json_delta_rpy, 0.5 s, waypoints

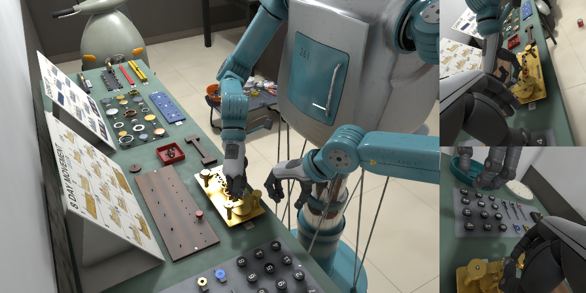R 373 66 87, -9 15 -98, 69 72 5, 2, tips 18 35 106, 18 59 108, 6 44 66. L 321 193 150, 0 0 -100, -46 89 0, 30, tips 15 -24 124, 24 -69 125, 6 -69 125. Base. Camera 692 640 717, -34 -73 -59, -89 45 -4

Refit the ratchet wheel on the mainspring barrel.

{"right": {"position": {"x": 0.0, "y": -0.1, "z": -6.6}, "grip": 0.00, "thumb": {"thumb_x": 0.1, "thumb_y": 3.1, "thumb_z": -1.2}, "index": {"index_x": 0.3, "index_y": -3.2, "index_z": -1.8}, "middle": {"middle_x": 0.0, "middle_y": 0.1, "middle_z": -0.6}}, "left": {"thumb": {"thumb_x": -0.4, "thumb_y": 0.7, "thumb_z": -0.1}, "index": {"index_x": 0.0, "index_y": -0.2, "index_z": 0.0}, "middle": {"middle_x": 0.0, "middle_y": 0.3, "middle_z": 0.0}}}
